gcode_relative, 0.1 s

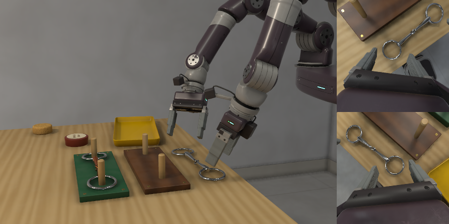R 571 80 842, 23 45 -86, 88 -47 -1, 84. L 512 285 842, 35 -25 -90, -57 -82 0, 84. Camera 726 1217 1163, -9 -97 -22, -100 9 -1

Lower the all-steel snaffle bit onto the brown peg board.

T1 G91 G1 X0.8 Y0.2 Z-6.8 A0.0 B0.1 C-0.5 S84.0
T2 G91 G1 X2.5 Y-2.1 Z-5.3
